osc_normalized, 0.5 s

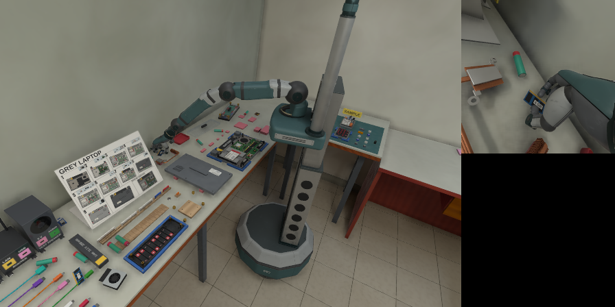R 776 151 796, 0 3 -100, 99 15 0, 14, tips 18 26 107, 18 66 108, 7 45 63. Base. Camera 51 1266 1737, 20 -79 -58, -96 -28 5

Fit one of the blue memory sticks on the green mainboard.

[-0.001, -0.001, 0.324, -0.003, -0.002, 0.012, 0.76, -0.008, -0.018, 0.008, -0.006, 0.013, 0.002, 0.000, 0.000, 0.016, 0.000, 0.000, 0.000]
